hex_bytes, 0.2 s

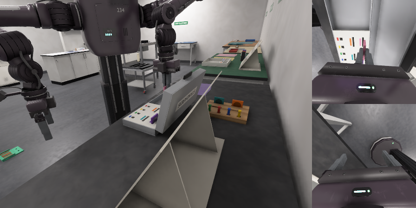R -405 295 473, 0 100 0, -49 0 87, 110. L 38 225 670, 1 100 1, 80 0 -60, 6. Base. Camera 388, -2 42 91, 100 5 0

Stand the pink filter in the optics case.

80080080080080080000078C7C29B07FA80173DFFE800800800
